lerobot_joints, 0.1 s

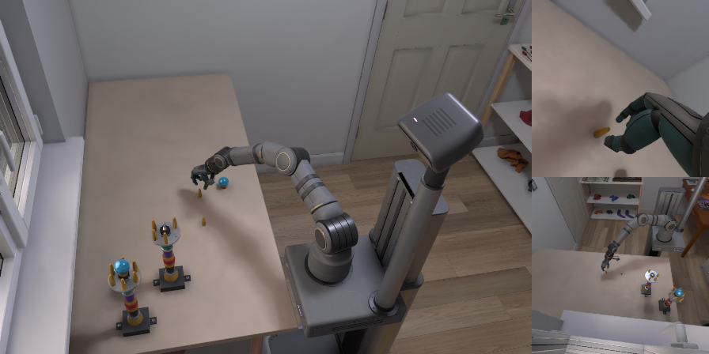R joints 76 68 29 63 -28 19 -6, 400 -514 67, 0 0 -100, 73 -68 0, 16, tips 12 19 105, 13 60 105, 6 37 62. Torso joints 574. Base. Camera 498 839 1453, -18 -69 -70, -98 20 5
{"j1.pos": 76.4, "j2.pos": 68.2, "j3.pos": 28.6, "j4.pos": 62.9, "j5.pos": -28.1, "j6.pos": 19.1, "j7.pos": -6.0, "grip.pos": 20, "thumb_x.pos": 12.4, "thumb_y.pos": 19.2, "thumb_z.pos": 104.5, "index_x.pos": 13.1, "index_y.pos": 59.5, "index_z.pos": 105.0, "middle_x.pos": 5.6, "middle_y.pos": 36.5, "middle_z.pos": 62.1, "t1.pos": 573.6, "forward.pos": 0.0, "left.pos": 0.0, "turn_left.pos": 0.0}

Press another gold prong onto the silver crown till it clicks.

{"j1.pos": 75.2, "j2.pos": 73.4, "j3.pos": 28.6, "j4.pos": 58.1, "j5.pos": -28.4, "j6.pos": 18.7, "j7.pos": -7.4, "grip.pos": 20, "thumb_x.pos": 12.6, "thumb_y.pos": 19.5, "thumb_z.pos": 104.5, "index_x.pos": 13.1, "index_y.pos": 59.6, "index_z.pos": 105.0, "middle_x.pos": 5.6, "middle_y.pos": 36.5, "middle_z.pos": 62.2, "t1.pos": 573.6, "forward.pos": 0.0, "left.pos": 0.1, "turn_left.pos": 0.0}
